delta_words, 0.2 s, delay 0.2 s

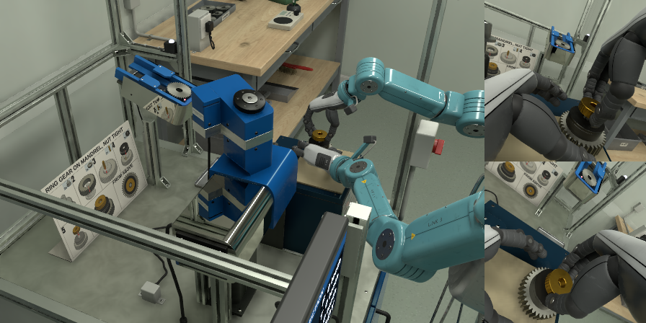R 206 735 1162, -1 100 1, -80 -1 61, 32, tips 16 23 124, 21 71 125, 4 69 124. L 202 761 1130, 15 42 89, 97 11 -21, 87, tips 15 4 125, 21 -98 125, 4 -98 125. Base. Camera 1030, 0 58 82, 100 0 0

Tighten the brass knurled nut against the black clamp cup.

R up 1 cw 17 close 15t501524493i500483495m501494498 L right 5 down 13 away 29 close 1t500500500i500500501m500499500 B500500500
